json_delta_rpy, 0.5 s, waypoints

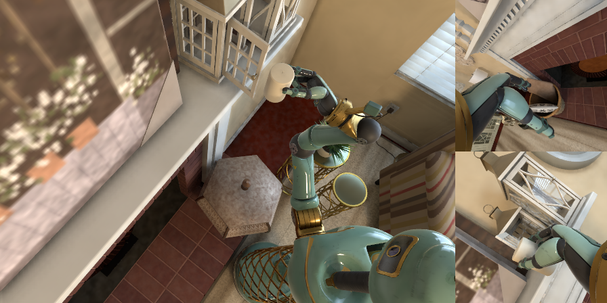R 196 -408 1630, 97 -6 22, -5 -100 -7, 21, tips 11 21 107, 21 76 108, 5 33 54. L 503 184 1352, 0 0 -100, -100 0 0, 81, tips 13 10 103, 18 -89 104, 3 -90 105. Camera 415 -85 2100, -14 -37 -92, -98 16 9

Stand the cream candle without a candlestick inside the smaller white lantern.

{"right": {"position": {"x": 11.2, "y": -81.1, "z": -20.4}, "rotation": {"roll": -0.1, "pitch": 2.0, "yaw": -10.2}, "grip": 0.08, "thumb": {"thumb_x": 3.6, "thumb_y": 13.4, "thumb_z": -2.4}, "index": {"index_x": -0.7, "index_y": -6.6, "index_z": 0.6}, "middle": {"middle_x": 0.0, "middle_y": -0.1, "middle_z": 0.0}}, "left": {"position": {"x": -0.2, "y": -0.4, "z": -0.2}}}
